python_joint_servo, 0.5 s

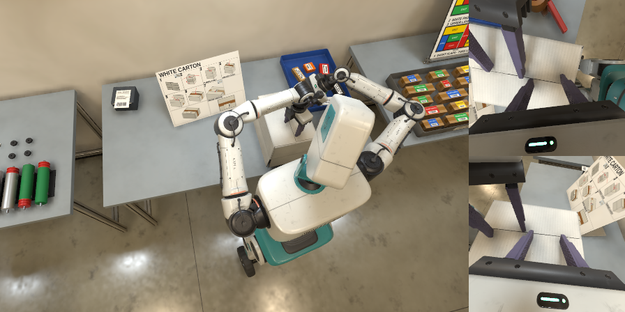R joints 89 70 -82 107 -56 63 -48, 463 -184 239, 15 70 -70, 98 -21 0, 70. L joints 113 -10 -94 80 -67 82 6, 363 -150 236, 2 -8 -100, -99 -14 -1, 70. Torso joints 401. Base. Camera -105 342 1264, 38 -18 -91, -39 -92 1
right.servo_j([1.545, 1.227, -1.434, 1.860, -0.984, 1.095, -0.833])
right.gripper.move(0.070)
left.servo_j([1.973, -0.169, -1.643, 1.389, -1.173, 1.431, 0.099])
left.gripper.move(0.070)
torso.move(0.401)
base.move(0.000, 0.000, 0.000)

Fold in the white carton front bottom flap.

right.servo_j([1.672, 1.346, -1.350, 1.861, -1.004, 1.345, -0.728])
right.gripper.move(0.062)
left.servo_j([1.961, -0.168, -1.650, 1.393, -1.179, 1.419, 0.095])
